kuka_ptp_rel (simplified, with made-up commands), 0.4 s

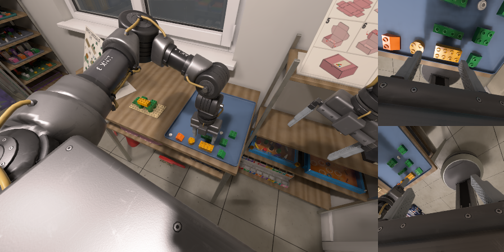R joints 135 22 -130 115 -41 32 -157, 468 -131 286, -5 21 -98, -32 -93 -18, 110. L joints 95 23 -111 113 -71 -3 4, 457 165 76, 0 0 -100, 10 -100 0, 72. Torso joints 712. Camera 115 37 621, 53 31 -79, 51 -86 0

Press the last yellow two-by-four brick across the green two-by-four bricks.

R: PTP_REL {A1 0.01, A2 0.10, A3 -0.04, A4 0.05, A5 0.00, A6 -0.02, A7 -0.07}
L: PTP_REL {A1 -2.48, A2 -2.48, A3 -1.22, A4 -2.41, A5 1.47, A6 -2.08, A7 0.04}
